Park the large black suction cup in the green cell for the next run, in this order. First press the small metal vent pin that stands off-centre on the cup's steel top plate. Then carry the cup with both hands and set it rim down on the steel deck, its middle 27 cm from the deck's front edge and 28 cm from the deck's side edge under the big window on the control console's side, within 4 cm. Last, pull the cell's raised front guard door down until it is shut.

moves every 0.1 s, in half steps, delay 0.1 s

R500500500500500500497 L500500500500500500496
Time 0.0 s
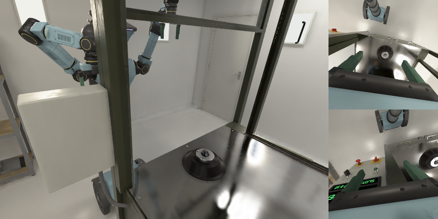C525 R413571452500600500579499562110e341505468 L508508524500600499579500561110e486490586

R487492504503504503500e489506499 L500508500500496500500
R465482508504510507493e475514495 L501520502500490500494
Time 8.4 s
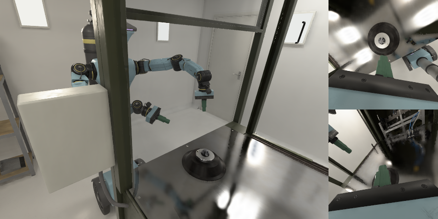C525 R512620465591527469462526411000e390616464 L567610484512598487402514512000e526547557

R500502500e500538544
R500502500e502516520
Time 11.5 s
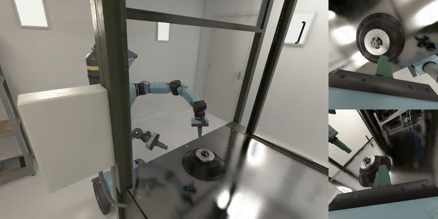C525 R512670465591526469462526411000e389673472 L567660484512598487402514512000e526596557

R500542500e500542500 L500542500e500542500
R500540500e502540499 L500540500e500540500
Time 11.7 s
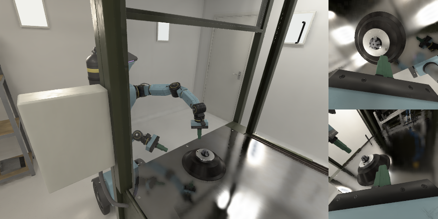C525 R512675465591526469462526411000e389678472 L567665484512598487402514512000e526601557

R500540500e500540500 L500540500e500540500
R500540500e500540500 L500540500e500540500
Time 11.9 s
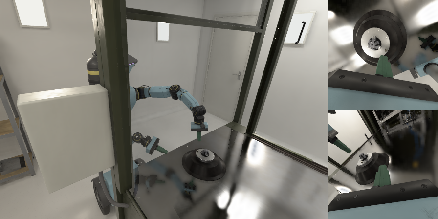C525 R512678465591526469462526411000e389680472 L567668484512598487402514512000e526603557

R500538500e502540499 L500538500e500538500
R500530500e503538497 L500530500e498536501
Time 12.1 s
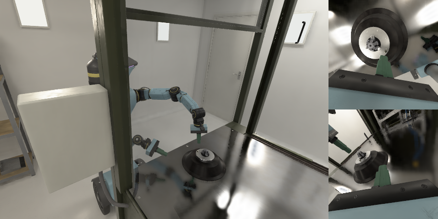C525 R512684465591526469462526411000e389687472 L567674484512598487402514512000e526610557

R500520500e503530497 L500522500e498528501
R500512500e502516499 L500512500e499516498
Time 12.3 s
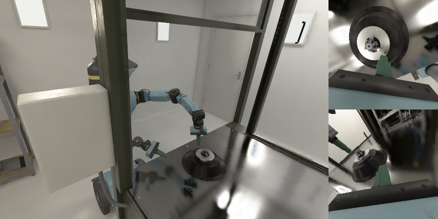C525 R512686465591526469462526411000e389690472 L567676484512598487402514512000e526613557

hold
hold
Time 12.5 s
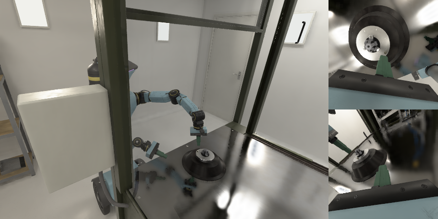C525 R512686465591526469462526411000e389691472 L567676484512598487402514512000e526614557

hold
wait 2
L496524499
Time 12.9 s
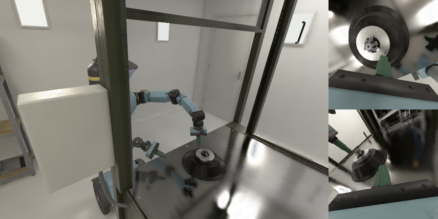C525 R512687465591526469462526411000e389691472 L567677484512598487402514512000e526614557

L494544500
R500502500 L496546501
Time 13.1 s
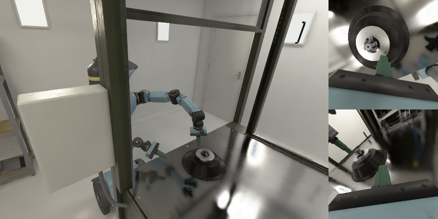C525 R512687465591526469462526411000e389691472 L567678484512598487402514512000e526614557

L500534500
L500526500
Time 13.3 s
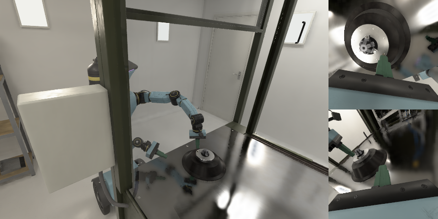C525 R512687465591526469462526411000e389691472 L566684484512598487402514512000e526616557

L500520500
L500518500
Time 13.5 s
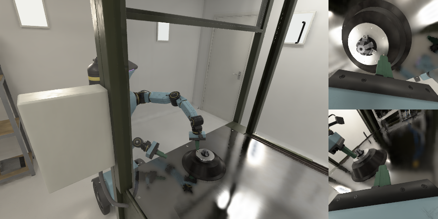C525 R512687465591526469462526411000e389691472 L566687484512598487402514512000e527618557

L500518500
hold
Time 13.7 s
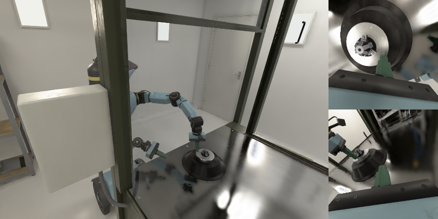C525 R512687465591526469462526411000e389691472 L566688484512598487402514512000e527619557

L500514500
hold
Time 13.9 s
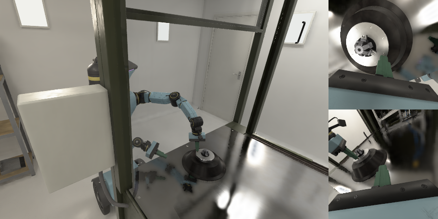C525 R511687465591526469462526411000e389691472 L566688484513598487402514512000e527619557

hold
L500484500
L500456500501500502528
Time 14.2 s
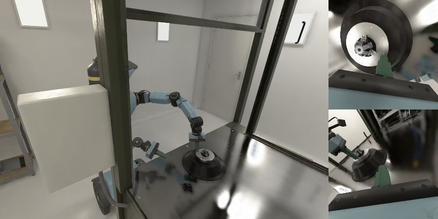C525 R512687465591526469462526411000e389691472 L566688484512598487402514512000e527618557

L507440494493494504500
L513444488485488506540
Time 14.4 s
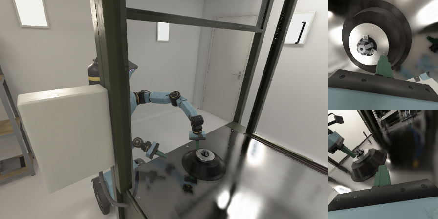C525 R512687465591526469462526411000e389691472 L566682484512598486402513511011e526616557

R500500500 L522470483479484508540
L527494479476482509540
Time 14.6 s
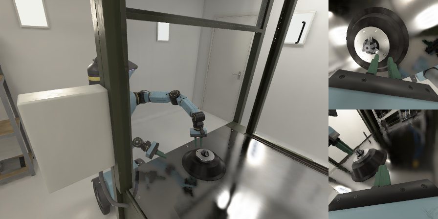C525 R512687465591526469462526411000e389691472 L568678483510598482401512507032e527615558

L529506479474482510540
L527506479474482510540
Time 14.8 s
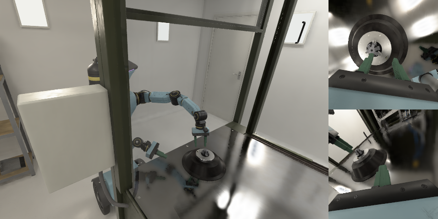C525 R512687465591526469462526411000e389691472 L571677480508596472400507497068e528618558

L522504481478484509535
L519502486483488505500
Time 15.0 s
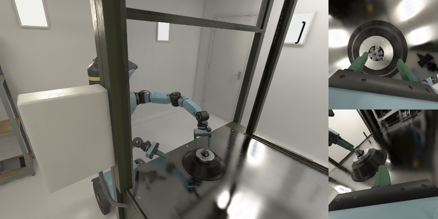C525 R512687465591526469462526411000e389691472 L574678478506593464401503490097e528621559

L510502493490494503500
L503500497496498501500
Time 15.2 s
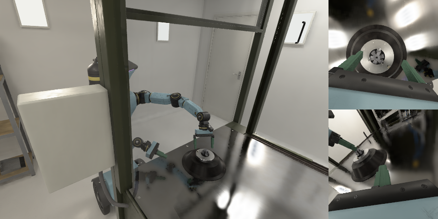C525 R512687465591526469462526411000e389691472 L576678477506591459401500486110e528622559

hold
hold
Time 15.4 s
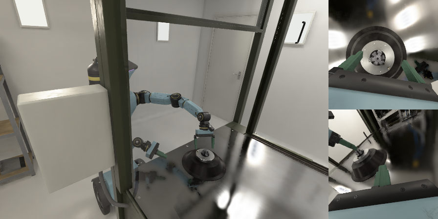C525 R512687465591526469462526411000e389691472 L576678476506591458401500486110e528622559

L500530500500502500500
L501554498
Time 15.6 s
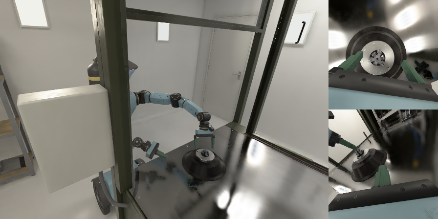C525 R512687465591526469462526411000e389691472 L576678476506591458401500486110e528623559

L501558498
L499542498
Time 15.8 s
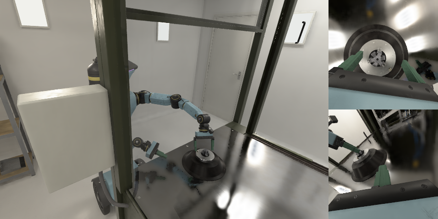C525 R512687465591526469462526411000e389691472 L576685476505591458401500487110e528627558

L492522500502502499500
L483508499504502501500
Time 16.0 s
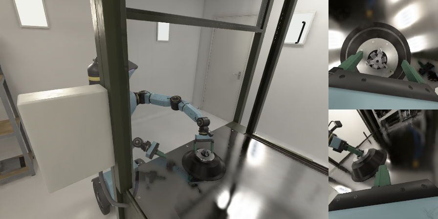C525 R512687465591526469462526411000e389691472 L576689476505591458401500487110e528628558

L475500499508502500500
L462500499511502501500
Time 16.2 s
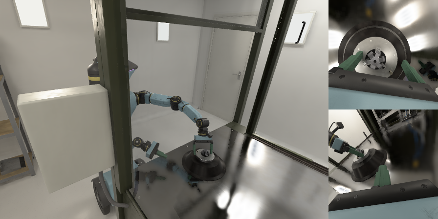C525 R512687465591526469462526411000e389691472 L574690476505592460401500488110e528627558

L443502498515502502500
L419502495520504504500e492472486
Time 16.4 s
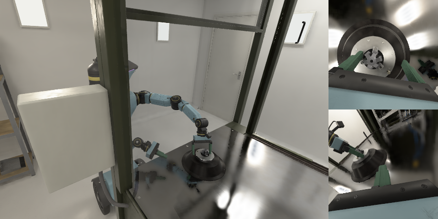C525 R512687465591526469462526411000e389691472 L572690476506593464401502488110e528625558

L395502490523508506500e487468479
L385502486525508507500e481470472
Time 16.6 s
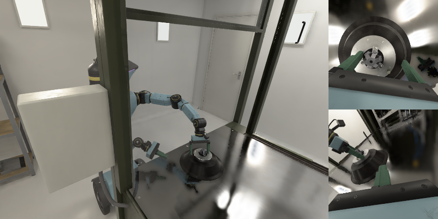C525 R512687465591526469462526411000e389691472 L567690476506595469401502489110e528623557

L393508490524508510500
L405504489519508509500
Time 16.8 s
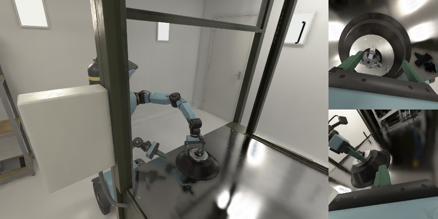C525 R512687465591526469462526411000e389691472 L558690476506597478400504491110e526619555

L424504491515506508500
L438500489511506507500
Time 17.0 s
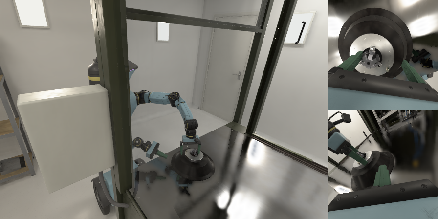C525 R512687465591526469462526411000e389691472 L549690475504599486400503493110e524617551

L466488491
L490474495498504507500
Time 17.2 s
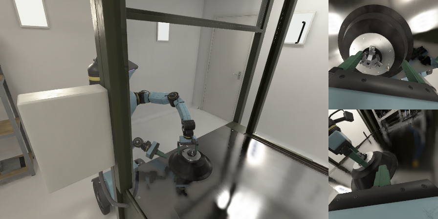C525 R512687465591526469462526411000e389691472 L545690475503599490400502495110e523617550

L508468506487510506500
R502500499 L518474518476518505500
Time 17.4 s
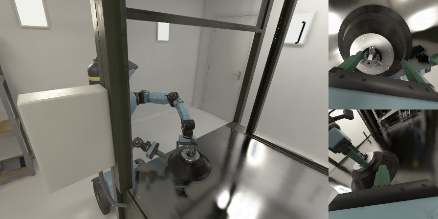C525 R512687465591526469462526411000e389691472 L545687474500599488400500497110e524616553

R514502498 L519490523473520506500
R527506494501500502500 L519498522471520507500
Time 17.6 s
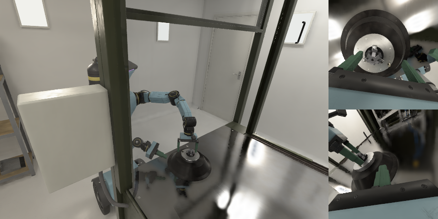C525 R512687465591526469462526411000e390690472 L547684477497598478400498504110e528616561

R541512490 L516500520471522507500
R551514489 L517502522470522505500
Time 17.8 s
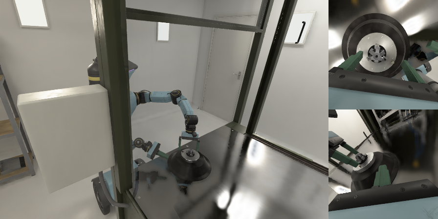C525 R516688464591527469462526411000e394689473 L549684479493594468401497512110e531618568

R549512490 L517502522470520505500
R541508490 L517500522471520507500
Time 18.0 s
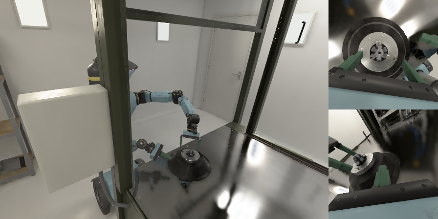C525 R522689463591527469462525411000e399687474 L551684482489590458402498520110e534621576

R529508493 L515500523471520507500
R520506496 L517500522472520504500
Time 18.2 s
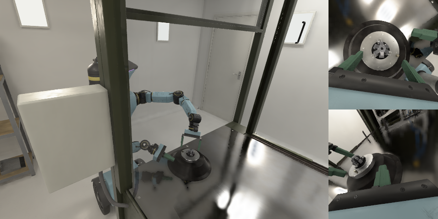C525 R526690462591527469462526411000e402685475 L553684484483585449404498528110e535625582

L510500514482512503500
R502500499
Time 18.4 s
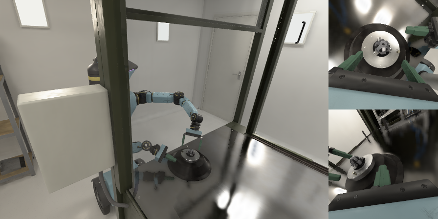C525 R528691462591527469462525411000e403685475 L555684487479579443406500535110e536628585

hold
hold
